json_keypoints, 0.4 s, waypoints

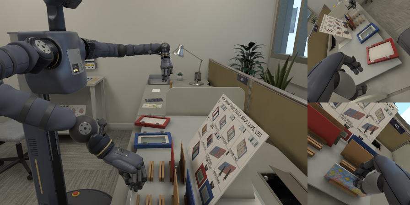R 477 -461 125, 10 0 -100, 99 8 10, 0, tips 15 42 124, 24 54 125, 6 54 126, -10 40 63, -21 39 57. L 503 445 266, 0 0 -100, -16 99 0, 32, tips 15 -23 124, 24 -70 125, 7 -71 126, -10 -40 66, -21 -39 59. Base. Camera 600 -990 541, -11 95 -29, 99 11 -1
{"right": {"points": [465.0, -461.0, 244.7, 466.7, -461.5, 124.2, 486.5, -459.9, 126.2], "thumb": [15.1, 42.2, 124.2], "index": [23.6, 53.8, 124.9], "middle": [6.1, 53.6, 125.6], "ring": [-9.8, 39.9, 63.5], "little": [-21.1, 39.1, 57.1]}, "left": {"points": [503.7, 444.7, 385.7, 499.2, 470.3, 265.7, 507.7, 418.8, 265.7], "thumb": [15.3, -23.3, 124.0], "index": [23.6, -70.4, 125.2], "middle": [6.9, -70.7, 125.7], "ring": [-9.9, -40.0, 66.0], "little": [-21.5, -39.1, 59.4]}, "base": [0.0, 0.0, 0.000]}

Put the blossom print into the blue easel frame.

{"right": {"points": [465.2, -445.1, 281.0, 466.9, -445.4, 160.6, 486.7, -442.7, 162.6], "thumb": [17.1, 61.8, 115.9], "index": [21.9, 45.3, 121.6], "middle": [5.1, 42.6, 119.6], "ring": [-9.7, 39.9, 58.9], "little": [-20.4, 40.1, 54.4]}, "left": {"points": [503.6, 444.9, 385.7, 499.1, 470.4, 265.7, 507.6, 419.0, 265.7], "thumb": [15.4, -23.2, 124.0], "index": [23.6, -69.8, 125.2], "middle": [6.8, -70.6, 125.7], "ring": [-9.9, -40.1, 66.2], "little": [-21.3, -39.1, 59.4]}}
